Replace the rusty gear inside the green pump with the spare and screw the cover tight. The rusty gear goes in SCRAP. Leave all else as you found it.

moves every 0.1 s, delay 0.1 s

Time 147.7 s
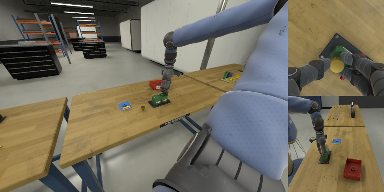C531 R543594426500600500435500424015t500480676i515516677m485518678e619477352

R499498498500549500500
R500499499500548501500
R500498498501548501500
R499498498500549500500e506513506
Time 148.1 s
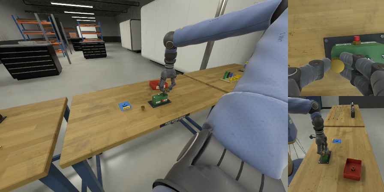C531 R543594426500600500401500486015t500480676i515516677m485518678e624483354

R499498499500549500500
R499498499500548500500
R500498498500546500500e499499500
R500498499500545500500e495490497
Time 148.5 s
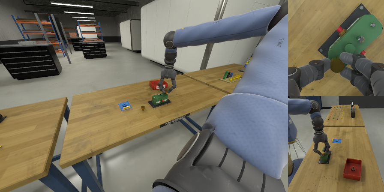C531 R543594425500600500416500555015t500480676i515516677m485518678e624486355

R499498498501547500500
R500498499501548500500
R500499499500547501500e505513506
R500499499500546501500e503508504
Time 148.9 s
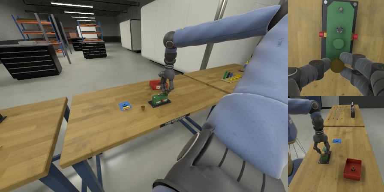C531 R543594425500600500471500596015t500480676i515516677m485518678e625487356

R500498498501541500500e500501501
R500498498500525500500
hold
R501498498500501500500
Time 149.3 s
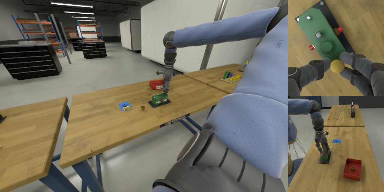C531 R542594425500600500518500598015t500480676i515516677m485518678e625488356

hold
R500498498500500500500
hold
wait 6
R500498498500499500500t500515494i500489496m500486495e498496499
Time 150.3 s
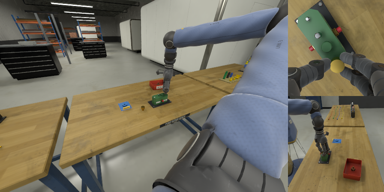C531 R542594425500600500519500598015t500480676i515516677m485518678e625488356

R501498498501496500500t500507498i500495498m500494498e494489496
R501498498501491499500t500499500i500501500m500501500e491482494
R501498498500484500500t500498500i500502500m500502500
R501499499500470500500t500497500i500502500m500503500e494489496
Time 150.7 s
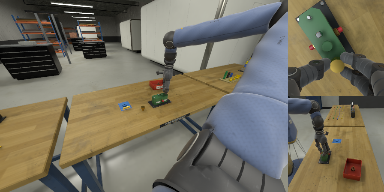C531 R542594425500600500510500600018t500479677i515518678m485520678e622481354

R502499499500458500500t500496500i500503500m500503500
R501498499500452500500t500494500i500507500m500506500
R500498499500451500500t500496500i500507500
R501498499500453500500i500505500e491487496
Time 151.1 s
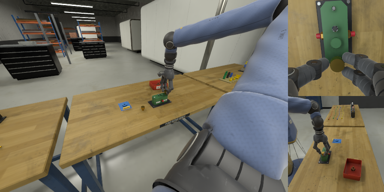C531 R543594425500600500450500587028t500473677i515523678m485524678e619476351

R501498499500455500500i500502500m500501500
R500498499500456499500e497497501
R500498500500455499500
R500499500500453500500
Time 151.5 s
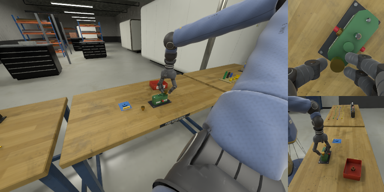C531 R543594426500600500407500536031t500472677i515526678m485526678e616472350

R500499499500452500500
R500498499500451500500
R500498500500451500500e487487497
R500498499500452500500
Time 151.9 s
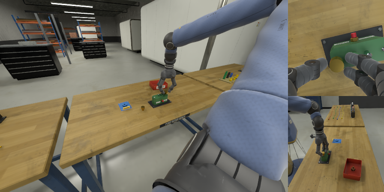C531 R543594426500600500406500465031t500472677i515526678m485526678e612466348

R499498499500452500500
R499498499501450500500
R499498499501449500500e485486497
R500498499500450499500
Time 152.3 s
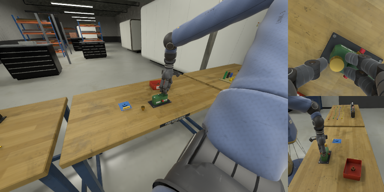C531 R543594426500600500454500411031t500472677i515526678m485525678e606460346

R499498499500450499500
R499499499500449500500
R500498498500449500500
R500498498500449500500e482488496
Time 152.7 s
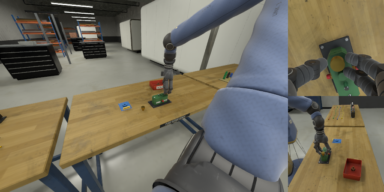C531 R543594426500600500528500404031t500472677i515526678m485526678e599454344

R499498498500449500500
R499498498500449500500
R499498498500449500500
R500498498500449500500
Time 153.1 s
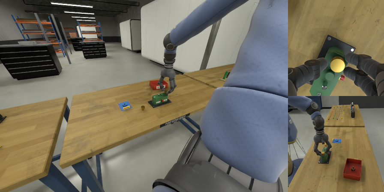C531 R542594426500600500586500450031t500472677i515526678m485526678e591447341

R500498497500450500500e480489498
R499498497500451500500
R500498497500452500500e489495501
R501499498500452500500e498500502
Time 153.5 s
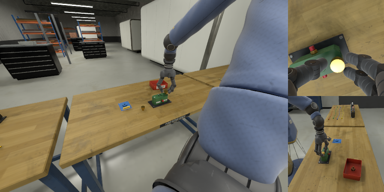C531 R542594426500600500598500522031t500472677i515526678m485526678e583443339

R501499498500451500500e502503503
R501499498500451500500e502503504
R500499498500455500500e502503504
R500498498500472499500
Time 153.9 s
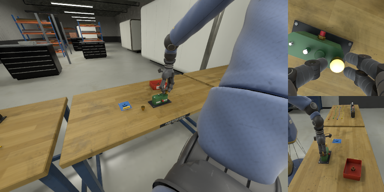C531 R543594425500600500559500581031t500473676i515526678m485526678e583443339

R500498498500490499500
hold
hold
Rt500504500i500497500m500495500e511508506
